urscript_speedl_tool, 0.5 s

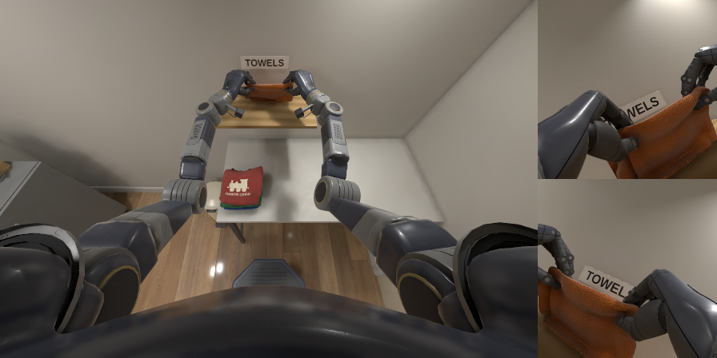R 72 435 688, -51 52 68, -17 -84 51, 4, tips 16 34 124, 19 54 126, 4 53 127, -12 49 120, -28 49 110. L -68 435 688, 51 53 68, -17 84 -52, 6, tips 16 -32 125, 21 -52 126, 5 -53 127, -12 -46 120, -28 -61 109. Base. Head 0 60. Camera 865, 0 87 50, 100 0 0

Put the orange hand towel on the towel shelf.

speedl(in_tool([0.016, -0.065, -0.005, 0.13, 0.00, 0.04]), a=5) # right
rq_move(254) # right
set_thumb([0.000, 0.002, -0.001]) # right
set_index([0.000, 0.000, 0.000]) # right
set_middle([0.000, 0.000, 0.000]) # right
set_ring([0.000, 0.000, 0.000]) # right
set_little([0.000, 0.000, 0.000]) # right
speedl(in_tool([0.017, 0.065, -0.004, -0.13, 0.00, -0.04]), a=5) # left
rq_move(255) # left
set_thumb([0.000, 0.000, 0.000]) # left
set_index([0.000, 0.000, 0.000]) # left
set_middle([0.000, 0.000, 0.000]) # left
set_ring([0.000, 0.000, 0.000]) # left
set_little([0.000, 0.000, 0.000]) # left
set_base([0.000, 0.000, 0.000])
set_head([0.00, 0.00])
